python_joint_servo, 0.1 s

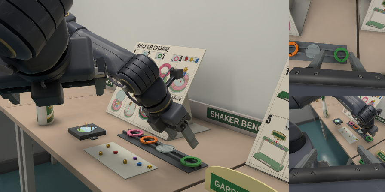R joints 3 -12 -7 143 51 52 54, 279 -92 266, 26 82 -51, 96 -25 8, 110. L joints 21 71 56 95 60 -72 92, 612 99 76, 60 14 -79, 22 -98 -1, 65. Torso joints 457. Camera 200 -570 370, 40 89 -23, 91 -41 1
right.servo_j([0.056, -0.215, -0.129, 2.504, 0.893, 0.899, 0.948])
right.gripper.move(0.110)
left.servo_j([0.360, 1.244, 0.975, 1.665, 1.047, -1.249, 1.599])
left.gripper.move(0.065)
torso.move(0.457)

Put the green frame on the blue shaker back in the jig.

right.servo_j([0.056, -0.215, -0.130, 2.503, 0.893, 0.901, 0.947])
left.servo_j([0.327, 1.281, 0.960, 1.599, 1.038, -1.232, 1.587])
